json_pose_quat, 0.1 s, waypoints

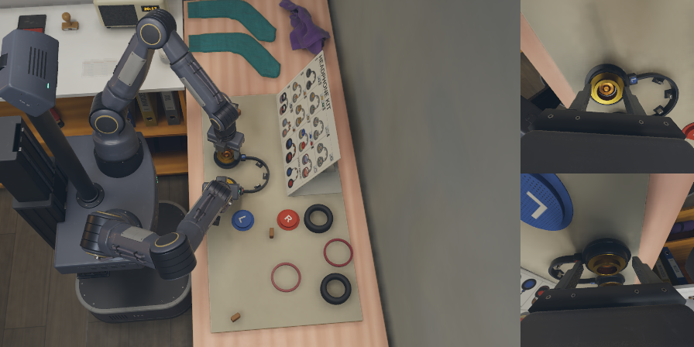R 401 -8 45, 7 50 -87, -99 14 0, 91. L 419 119 56, 0 0 -100, 89 -46 0, 58. Base. Camera 441 -787 1706, 4 44 -90, 100 -8 1
{"right": {"position": [0.401, -0.008, 0.045], "rotation": [0.197, -0.634, 0.728, 0.169], "gripper": 0.091}, "left": {"position": [0.419, 0.119, 0.056], "rotation": [0.002, -0.855, -0.519, -0.001], "gripper": 0.058}, "base": [0.000, 0.000, 0.000]}

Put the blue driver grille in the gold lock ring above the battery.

{"right": {"position": [0.402, -0.020, 0.063], "rotation": [0.200, -0.633, 0.728, 0.169]}, "left": {"position": [0.418, 0.124, 0.077], "rotation": [0.002, -0.855, -0.518, -0.001]}, "base": [0.000, 0.000, 0.001]}
